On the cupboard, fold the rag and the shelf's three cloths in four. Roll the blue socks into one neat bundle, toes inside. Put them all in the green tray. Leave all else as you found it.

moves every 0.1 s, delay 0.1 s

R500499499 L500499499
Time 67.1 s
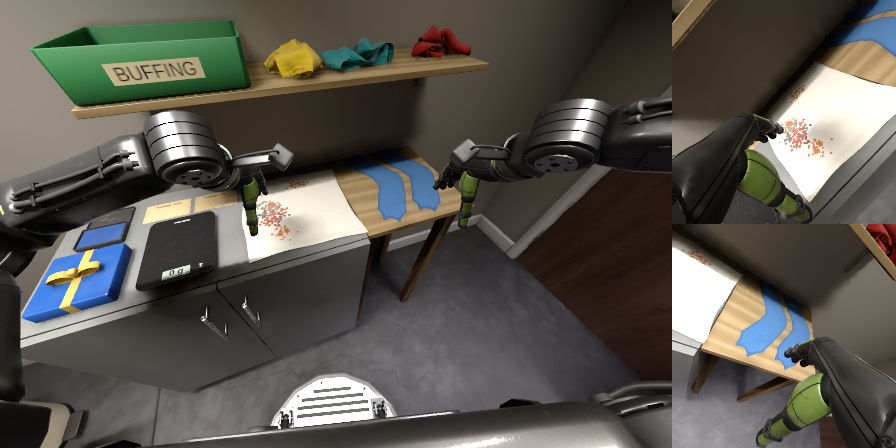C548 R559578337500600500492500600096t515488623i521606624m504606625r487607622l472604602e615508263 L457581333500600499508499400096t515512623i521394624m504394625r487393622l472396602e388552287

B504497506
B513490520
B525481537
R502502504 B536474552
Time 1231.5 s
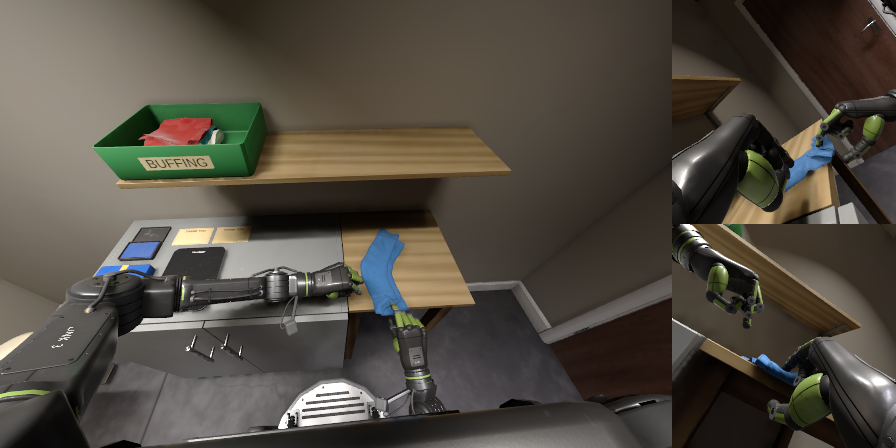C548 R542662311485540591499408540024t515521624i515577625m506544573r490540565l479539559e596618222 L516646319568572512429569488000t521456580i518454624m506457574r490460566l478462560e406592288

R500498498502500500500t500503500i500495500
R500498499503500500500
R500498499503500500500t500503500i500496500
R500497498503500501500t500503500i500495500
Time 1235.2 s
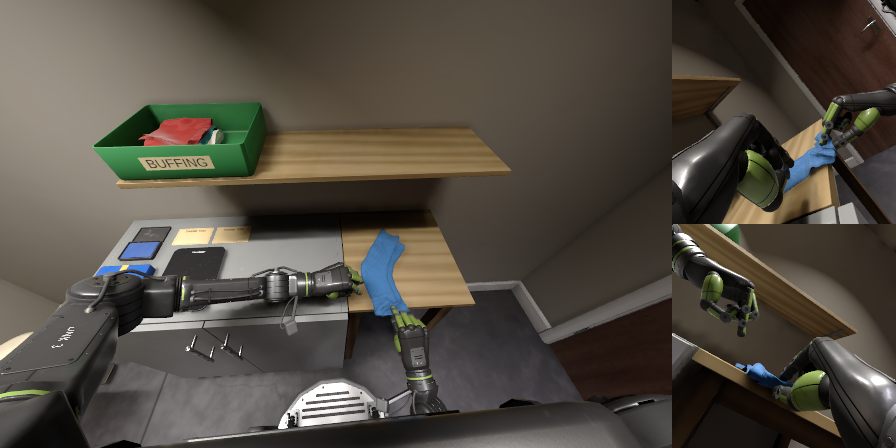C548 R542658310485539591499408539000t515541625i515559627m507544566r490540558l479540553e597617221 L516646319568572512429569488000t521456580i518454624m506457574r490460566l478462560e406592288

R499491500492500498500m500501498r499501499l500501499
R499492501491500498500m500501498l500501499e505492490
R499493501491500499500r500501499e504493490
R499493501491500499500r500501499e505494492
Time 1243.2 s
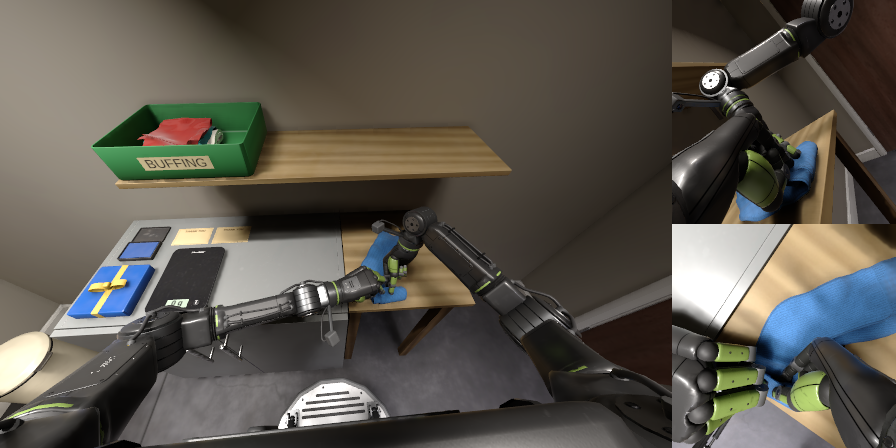C548 R541653325489562422484576562000t515540625i516557627m507545562r490543556l478541551e592608284 L533651322564573524431568475000t521456580i518454624m506457574r490460566l478462560e419611278

Li500498501
L500500499
L500500499i500499500
L500501499
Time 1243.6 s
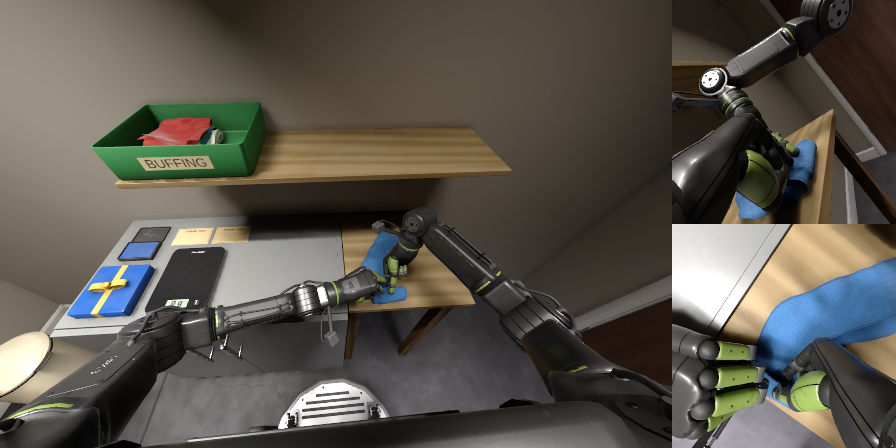C548 R541653325489562422484576562000t515540625i516557627m507545562r490543556l478541551e592608284 L532652322564573524431568475000t521456580i517452625m506457574r490460566l478462560e419611278

L500501499
L499501499i499497501
L499501499
L499501499i499496501
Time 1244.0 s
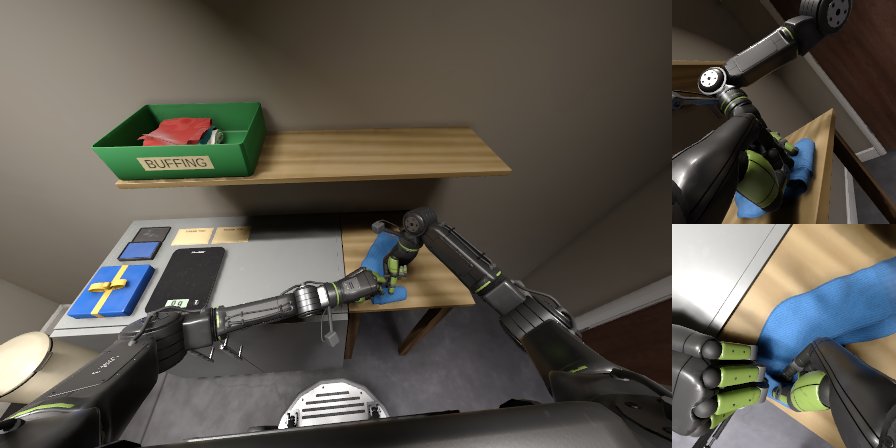C548 R541653325489562422484576562000t515540625i516557627m507545562r490543556l478541551e592608284 L533652322564573524431568475000t521456580i518454624m506457574r490460566l478462560e419611278

L500501499
L500501499
L500501499i499496501
L500501499
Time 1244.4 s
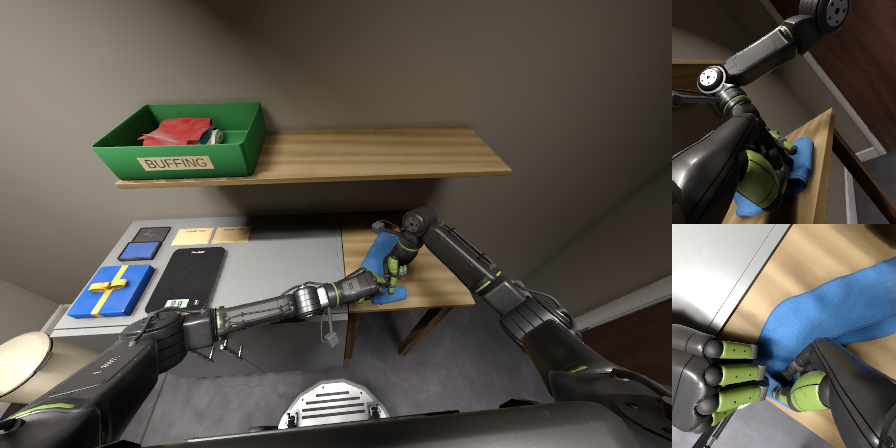C548 R541653325489562422484576562000t515540625i516558627m507545562r490543556l478541551e592608284 L532653321564573524431568475000t521456580i517453624m506457574r490460566l478462560e420611278

L500501499i499495502
L499501499
L499498499i499497501
R499499499 L500498499
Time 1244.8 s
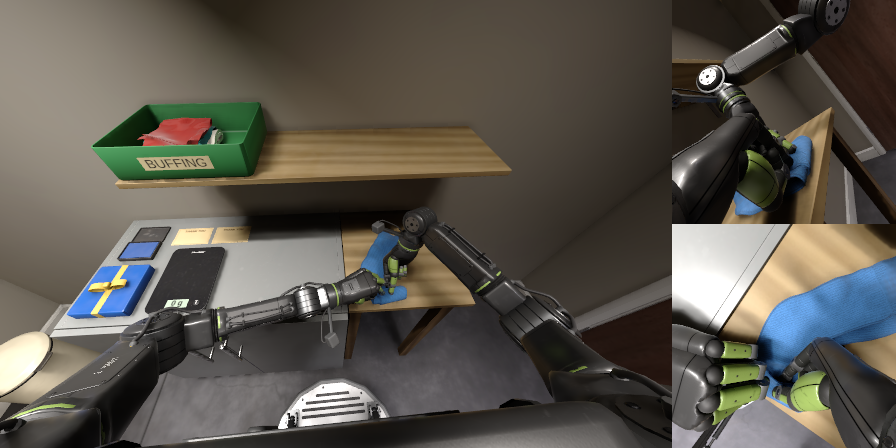C548 R541653325489562422484576562000t515540625i516558627m507545562r490543556l478541551e592608284 L532654321564573524431568475000t521456580i517450625m506457574r490460566l478462560e420611278

hold
Li500499500
Li500499500
Li500499500
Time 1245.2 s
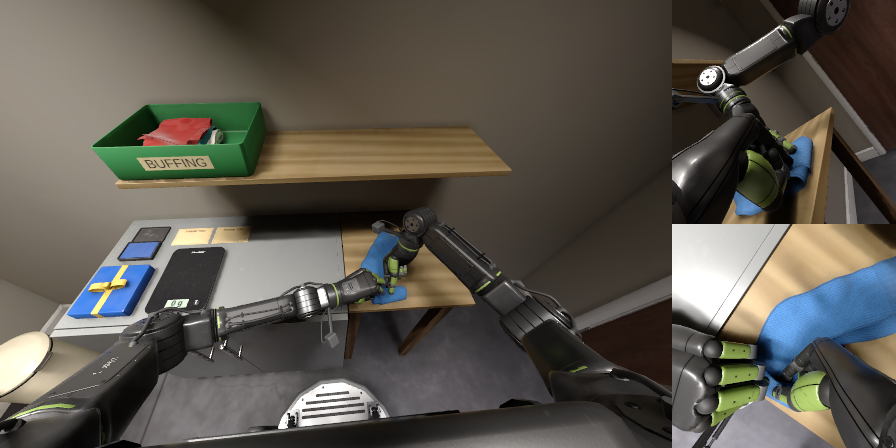C548 R541653325489562422484576562000t515540625i516558627m507545562r490543556l478541551e592608284 L532654321564573524431568475000t521456580i517451625m506457574r490460566l478462560e420611278

Li500501500
L499500500500501499500i500503499
R499499499t501514495i503485495m500500501 L499502500i500501500
Rt500508497i502490496m500500503r500499503l500500502 L499503499
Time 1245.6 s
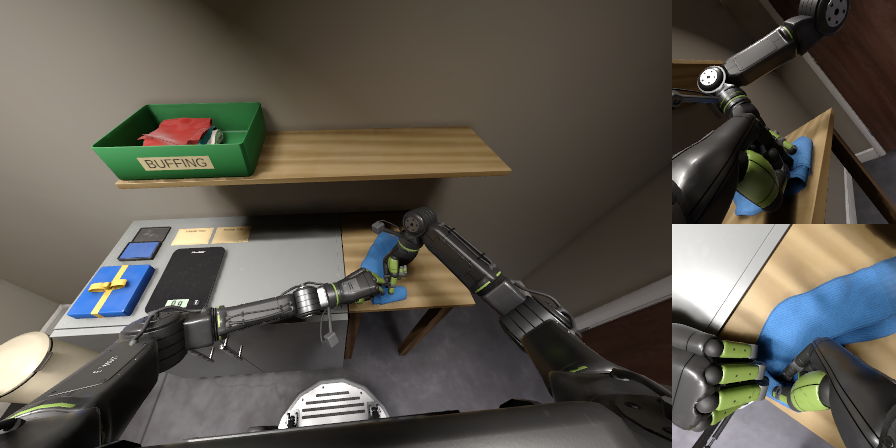C548 R541653325489562422484576562000t515540625i516558627m507545563r490543556l478541551e592608284 L532654322565573524432569476000t521456580i517452624m506457574r490460566l478462560e420611278

R500498498t500498499i501498498m500497506r500499504l500499503 L499504499
R499496497t499493499i499501498m500499509r500498508l501498507 L499503499
R499496497t499491499i499503499r500500505l500499504 L500502499
R500496497t499491499i499504499m500501504r500500504 L499501499
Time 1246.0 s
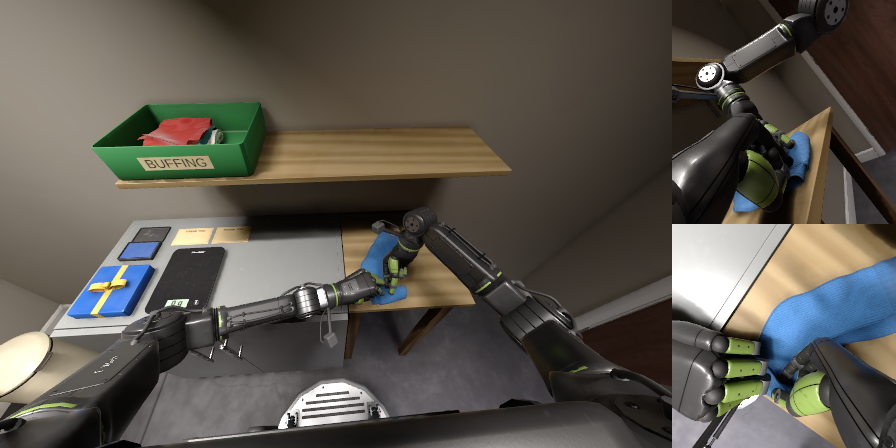C548 R541652325489562422484576563001t516536624i516560625m507543571r490541562l479540556e592608284 L532655321565573523432569476000t521456580i517451625m506457574r490460566l478462560e420611278

R500496496t499493500i499506500m500500502l500500502 L499501499
R500496497t500496501i499505500r500500502 Li500501500
R500497497t501496501i500507500r500499501 Li500502499
Rt501497500r500499501
